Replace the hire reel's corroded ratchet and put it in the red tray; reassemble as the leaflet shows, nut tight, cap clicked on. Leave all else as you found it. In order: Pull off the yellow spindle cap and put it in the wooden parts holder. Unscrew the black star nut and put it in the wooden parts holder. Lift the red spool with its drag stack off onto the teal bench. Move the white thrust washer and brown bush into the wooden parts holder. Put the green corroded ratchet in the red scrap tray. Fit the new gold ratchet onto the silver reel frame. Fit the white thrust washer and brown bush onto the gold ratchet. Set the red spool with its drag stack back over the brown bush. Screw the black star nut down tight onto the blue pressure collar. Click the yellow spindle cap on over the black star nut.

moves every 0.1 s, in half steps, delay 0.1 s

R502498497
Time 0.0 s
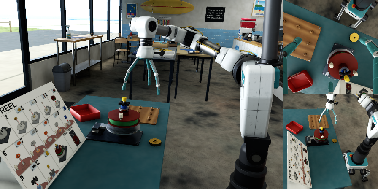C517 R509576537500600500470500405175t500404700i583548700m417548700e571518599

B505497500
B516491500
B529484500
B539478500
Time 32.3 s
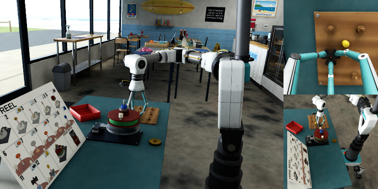C517 R500625570500600500562500578024t500482699i516509699m485509699e566546630

Rt500494500i505503500m494503500
Rt500489500i509505500m490505500
Rt500490500i508505500m489505499
Rt500496500i504502500m495502500
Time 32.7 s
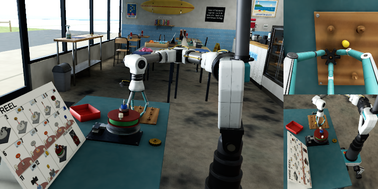C517 R500625570500600500562500578041t500473699i523513699m477513699e566546630

R501494498m500500501
R501480498t500501501m502500501
R502460497t500496500i503502500m497502500
R501428496t500490500i508505500m491505499
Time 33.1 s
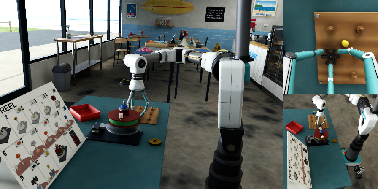C517 R500623571500600500562500578045t500471699i526514699m475514700e566546630

R500402493t500485500i513508500m487508500
R499378487t500483500i515509500m485509500e495446494
R498368479t500483500i515509500m485509500
R492366465t500483500i515509500m485508500
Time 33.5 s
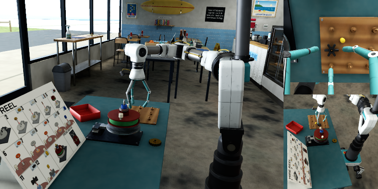C517 R500607569500600500562500578082t500452699i541523699m459524700e566540629

R488372450t500484500i515509500m485508500
R483384430t500484500i515509500m485509500
R478400409t500484500i515509500m485509500
R473426388t500483500i515508500m485509500
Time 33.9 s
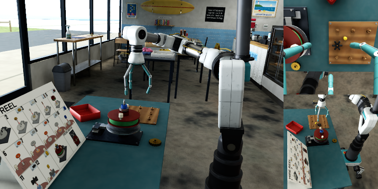C517 R498585561500600500563500578126t500430699i560535700m440535700e560529625

R468452375t500486500i512507500m488507500e415460426
R468476368
R468490365
R470498369
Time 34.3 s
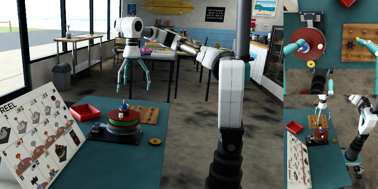C517 R492577539501600500562500578160t500413699i574543700m426543700e545522612

R471504377
R477512403
R485524434
R492542465499502502500
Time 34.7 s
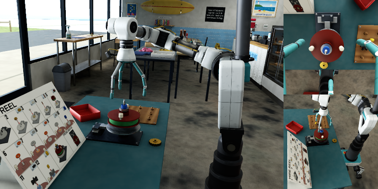C517 R487579520501600500563499578160t500413699i575543700m425543700e532520596

R498558486
R501562496
R504554498
R502534497
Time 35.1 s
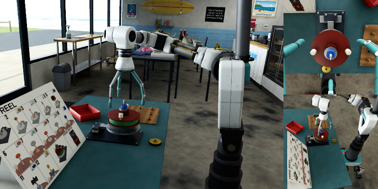C517 R487588517500600500563500578160t500413699i575543700m425543700e529524594

hold
hold
hold
hold
R501508498
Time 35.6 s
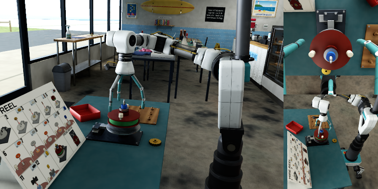C517 R487591517500600500563500578160t500413699i575543700m425543700e529527595

R501520498
R501538498
R501550498
R502558497e498524503
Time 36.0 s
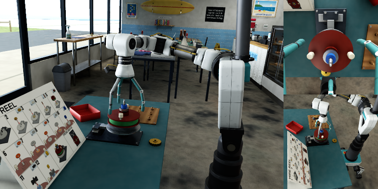C517 R487596517500600500563500578160t500413699i575543700m425543700e529529595

R502558497
R501550498
R501536498
R501520498
